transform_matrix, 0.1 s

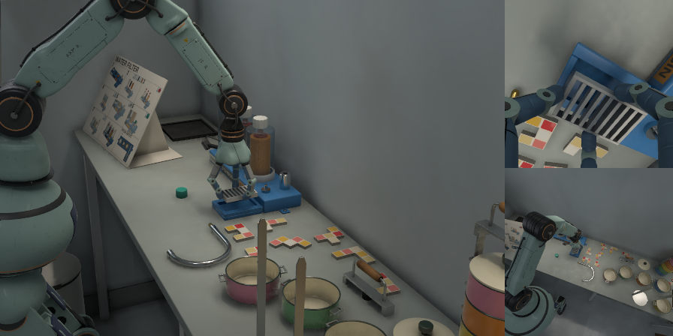R 479 -106 61, 1 -1 -100, 100 2 1, 60, tips 0 -37 146, 34 19 146, -33 19 146. Base. Camera -85 -1532 777, 37 85 -39, 92 -39 1
matrix: -0.021 1.000 0.012 0.479 1.000 0.021 -0.009 -0.106 -0.009 0.012 -1.000 0.061; gripper: 0.060; thumb: 0.000 -0.037 0.146; index: 0.034 0.019 0.146; middle: -0.033 0.019 0.146
base: 0.000 0.000 0.000

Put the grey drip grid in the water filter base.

matrix: -0.029 1.000 -0.001 0.479 1.000 0.029 0.002 -0.102 0.002 -0.001 -1.000 0.056; gripper: 0.046; thumb: 0.000 -0.027 0.144; index: 0.019 0.012 0.142; middle: -0.020 0.012 0.143
